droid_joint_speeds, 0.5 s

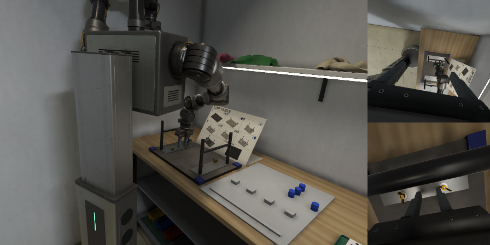R joints 67 -3 -103 63 -60 -15 -96, 509 37 43, 6 15 -99, 94 -35 0, 37. L joints 159 21 -134 97 -78 60 30, 449 260 644, 0 0 -100, 90 -44 0, 110. Torso joints 877. Base. Camera -601 -594 573, 83 47 -29, 51 -86 6

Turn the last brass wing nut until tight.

[0.04, -0.07, -0.03, -0.32, 0.04, 0.19, -0.20, 0.67, 0.00, 0.00, 0.00, 0.00, 0.00, 0.00, 0.01, 0.00, 0.000, 0.000, 0.000, 0.000]
